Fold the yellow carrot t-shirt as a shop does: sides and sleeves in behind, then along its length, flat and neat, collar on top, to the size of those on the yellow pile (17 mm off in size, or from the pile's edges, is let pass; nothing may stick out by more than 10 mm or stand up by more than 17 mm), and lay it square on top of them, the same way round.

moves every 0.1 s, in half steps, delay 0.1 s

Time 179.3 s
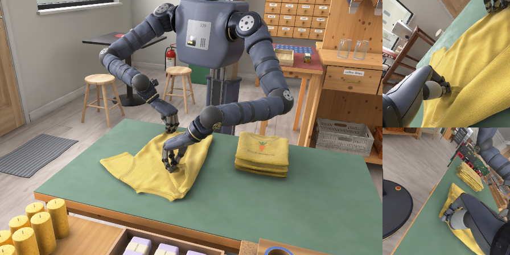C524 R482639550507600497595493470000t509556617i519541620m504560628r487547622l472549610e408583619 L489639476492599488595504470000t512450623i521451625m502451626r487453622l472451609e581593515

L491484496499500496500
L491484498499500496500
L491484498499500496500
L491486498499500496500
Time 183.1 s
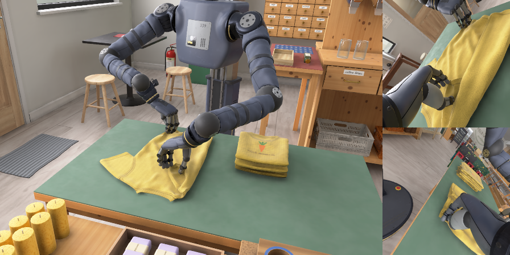C524 R482639550507600497595493470000t509556617i519541620m504560628r487547622l472549610e408583619 L490637473488599497574506433034t515477625i521429626m504428626r487428622l473426609e568589508

L500510500
hold
hold
Lt500499500i500502500m500502500r500502500l500502500
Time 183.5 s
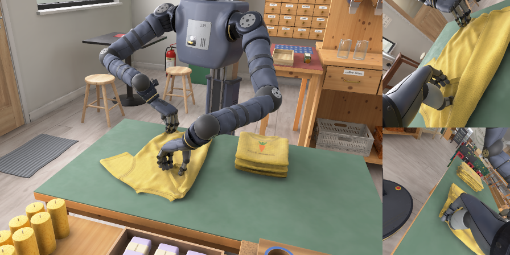C524 R482639550507600497595493470000t509556617i519541620m504560628r487547622l472549610e408583619 L490639473488599496574506433034t515477625i521429626m504428626r487428622l473426609e568589508

hold
Lt500496499r500506500l500506500
Lt501487497i500505499m500503499r500506500
L500504500t502480495i499509498m500505498l500504500
Lt502481495i499510497m500505498
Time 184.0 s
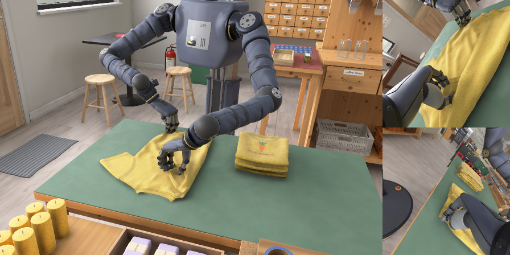C524 R482639550507600497595493470000t509556617i519541620m504560628r487547622l472549610e408583619 L490639473489599496574506433022t515469623i521433625m504432625r487434622l472432609e568589508

Lt502483494i500510497m500505498r500502500l500502500
Lt501492497m500504499r500502500l500503500
Lt501492497i500507499m500504500r500503500l500503500
hold
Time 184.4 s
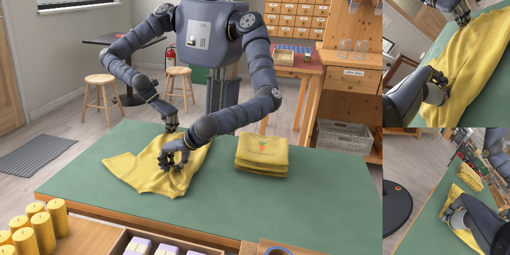C524 R482639550507600497595493470000t509556617i519541620m504560628r487547622l472549610e408583619 L490639473489599497574506433003t517456619i521439623m504437623r487437622l472434610e568589509

Lt501486494i499511497m500505499r500503500l500502500
Lt501488495r500503500l500503500
Lt502484493i500513496m500505499
Li500513496r500502500l500503500
Lt502480490i499516494m500506498r500502500
Lt502479490i499517494m500507498l500502500
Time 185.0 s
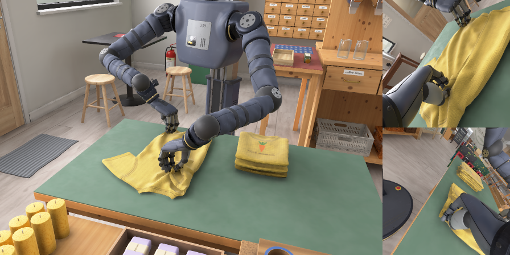C524 R482639550507600497595493470000t509556617i519541620m504560628r487547622l472549610e408583619 L490639473488599497574506433000t517455620i521439625m504440624r487441622l472439609e568589509

Lt503478488i499518493m500507497r500502500
Lt503477488i499519493m500507497l500502500
Lm500508497r500502500
hold
Lt503476487i500520492m501508497l500501500
Li500521492r500501500
Ll500501500
hold
Lm500509496r500501500
Lt503475486l500501500
hold
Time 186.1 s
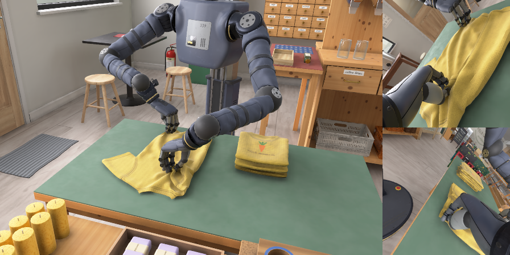C524 R482639550507600497595493470000t509556617i519541620m504560628r487547622l472549610e408583619 L490639473488599497574506433000t517454621i521439625m504443624r487446622l472444610e568589508

Li499521492
hold
L498500500
L496496499498496499500
L491492498497492497500
L489488499497492497500t502475486
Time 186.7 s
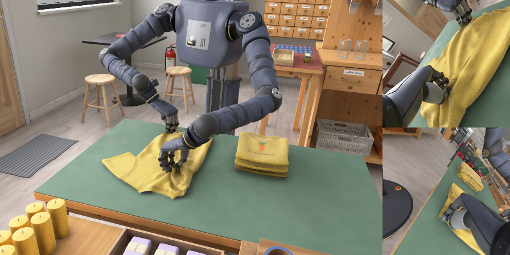C524 R482639550507600497595493470000t509556617i519541620m504560628r487547622l472549610e408583619 L490638473489599496575506434000t517454621i522439626m503444624r487446622l472444609e568589508

L489486499497492497500r500501500
L489486499497492497500i497522491
L489488499497492497500t502475486
L489488497497492497500i499522491
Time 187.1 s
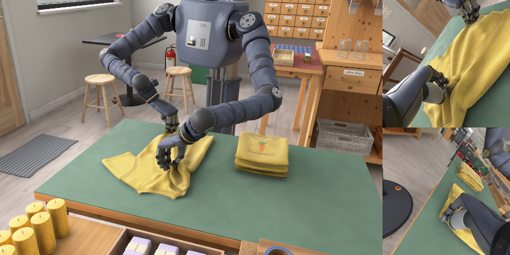C524 R482639550507600497595493470000t509556617i519541620m504560628r487547622l472549610e408583619 L487635473492599493579502439000t516454621i519439626m503444624r487447622l472444609e568589508

L491490498498494499500
L494494500500496500500
hold
L500500500
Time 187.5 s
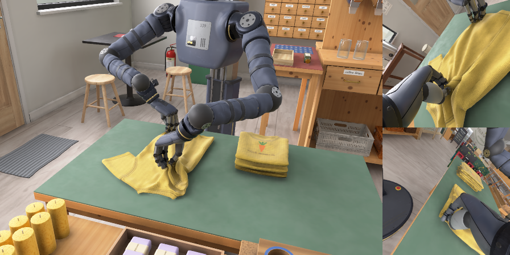C524 R482639550507600497595493470000t509556617i519541620m504560628r487547622l472549610e408583619 L486634472494599492582500442000t516453621i518439626m503444624r487447622l472444609e568588508

hold
Rt509515492l500501500 L504504501t503477488i501521492
R500500500t508505498i501501500m501487494r500504500l500504500 L513510501500502502500t501487495i502516495m501504499r500498500l500499500
R500498500t506487505i501512504m500496496r500508500l499509500 L517514502503504503500t500505501i502506498m501498500r500494500l500494500
R500498500t504478507i501517505m500500497r500512501l500511500 L515514502503506503500t499513503i502501499m501496501r500492500
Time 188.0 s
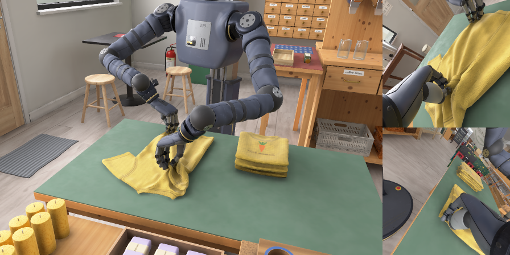C524 R481639550507600497595493470000t510555618i519542620m504560628r487550622l472552609e408583619 L488635472493599492581501442000t517454622i520439626m504444624r487446622l472444609e569588508

R500498500t505476507i501518505r500510500l500507500 L511510501t498517503i501498499m500492501r500492500l500492500
R500496500t507471507i501518505m501502498r500508500l501507500 L504504501500502502500t498515502i501495500m500493501r500494500
Rt505485502i501511502m500504499r500505500l500506500 Li500494500m500494500r500494500l500494500
R500498500t501495500i500507501m500505500r500505500l500507500 L500498500t500503500l500495500
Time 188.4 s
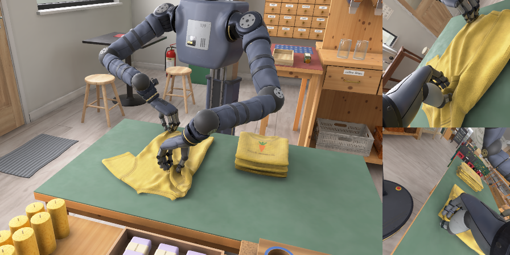C524 R482638550507600498595493470017t516529625i521560625m504562625r487562622l473563609e408583619 L489637473491599493579503439020t515472625i521437625m504436625r487437622l472435610e570589509

R500498500t499499499i500506500m500505500r500505500l500506500 Lt500503500i500495500m500495500r500494500l500494500
Rt499498500i500505500m500504500r500505500l500505500 L500496500r500496500
R500494500t499497500i500504500m500504500r500504500l500504500 L500492500t500503500i500497500m500496500r500496500l500497500
R502484500500500502500t500498500 L500486498500496500500m500498500
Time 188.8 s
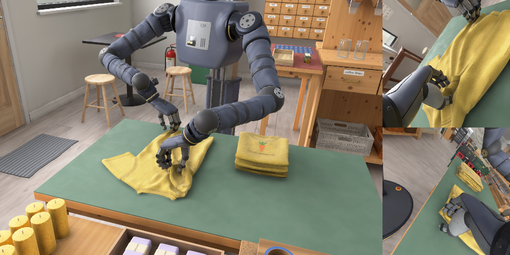C524 R482638550507600498595493470027t515526624i521568625m504567625r487568622l472570609e408583619 L489636473491599494579504439029t515475625i521431625m504431625r487430622l472429610e570589509

R504474499t500497500i500503500m500503500r501503500l500503500 L501478496500492502500t500502500i500498500m500498500r500498500l500498500
R507464496501500504500t500498500 L502470493500492502500
R511462495t500497500i500503500m500503500r500503500l500503500 L504468491500492502500t500502500i500498500m500498500r500499500l501498500
R513468495502500501500m500502500 L503472489499492502500m500499500r500499500
